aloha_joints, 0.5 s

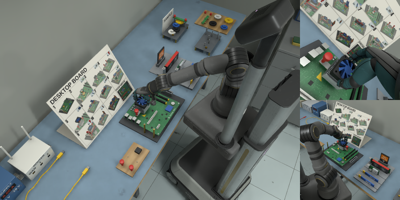R joints -118 18 -68 122 -15 21 51, 343 316 87, 0 0 -100, 95 30 0, 52, tips 12 7 105, 19 72 105, 5 72 105. Torso joints 523. Base. Camera -285 832 1157, 45 -41 -79, -67 -74 0
[-2.066, 0.317, -1.189, 2.137, -0.257, 0.367, 0.884, 0.65, 0.012, 0.007, 0.105, 0.019, 0.072, 0.105, 0.005, 0.072, 0.105, 0.523, 0.000, 0.000, 0.000]

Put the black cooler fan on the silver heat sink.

[-2.049, 0.349, -1.164, 2.130, -0.235, 0.362, 0.901, 0.47, 0.014, 0.030, 0.102, 0.019, 0.061, 0.105, 0.005, 0.060, 0.103, 0.523, 0.000, 0.000, 0.000]
